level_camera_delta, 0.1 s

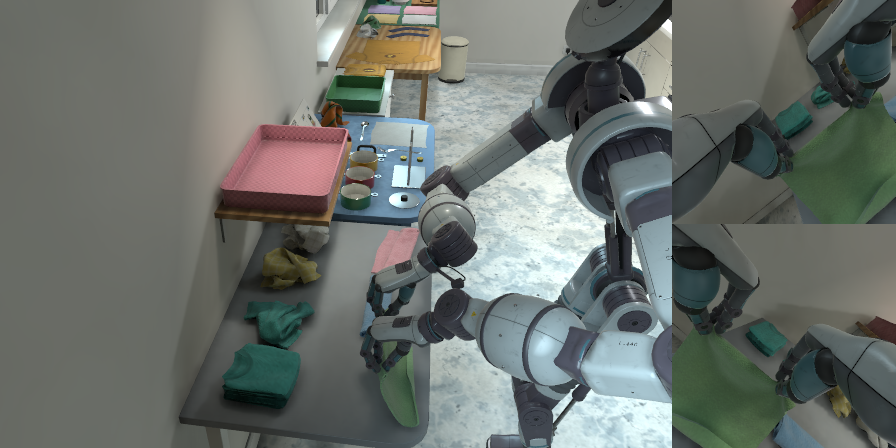R 108 975 1059, -21 98 3, -98 -20 -6, 0, tips 21 47 154, 30 67 155, 6 62 155. L 91 976 898, -21 98 1, 94 20 -29, 0, tips 22 -45 155, 31 -65 156, 6 -63 155. Base. Camera 1892, -1 56 83, 100 1 0

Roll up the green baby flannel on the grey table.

R480478503500501494500t501512496i500492497m500495497 L478479505500501494500t500485496i499510497m500503498 B500500500
